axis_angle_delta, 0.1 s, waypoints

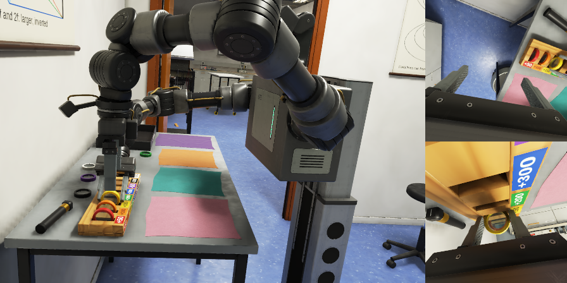R 586 80 50, 6 71 -71, -100 9 0, 51. L 560 327 212, 0 0 -100, 0 -100 0, 110. Base. Camera 499 1008 464, -19 -95 -25, -98 18 9

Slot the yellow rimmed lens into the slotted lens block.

right position: 0.0 0.0 0.0; rotation: -0.28 -0.31 0.91 0.6; gripper: 7.2
left position: 0.0 -0.1 0.0
base: 0.0 0.0 0.0
